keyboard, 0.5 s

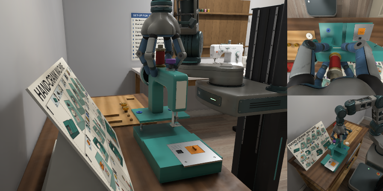R 48 94 650, 0 100 0, -49 0 -87, 51, tips 0 -36 157, 37 0 157, 0 34 157, -34 0 157. Base. Camera 324, 0 26 97, 100 0 0

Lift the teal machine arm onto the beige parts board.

> a38 w76 e4 x15 index 0 -1 1 ring -1 -1 0
